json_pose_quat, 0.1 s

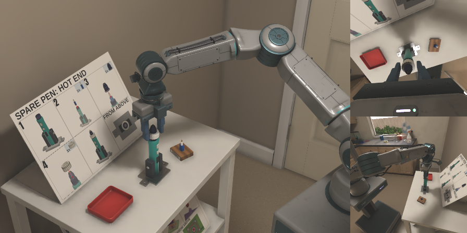R 554 322 165, 0 -1 -100, 1 -100 1, 44. Camera -438 1085 1151, 61 -52 -60, -65 -76 0
{"arm": {"position": [0.554, 0.322, 0.165], "rotation": [0.003, 1.000, 0.006, 0.000], "gripper": 0.044}}

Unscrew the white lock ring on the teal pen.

{"arm": {"position": [0.554, 0.321, 0.163], "rotation": [0.003, 1.000, -0.003, 0.000], "gripper": 0.049}}
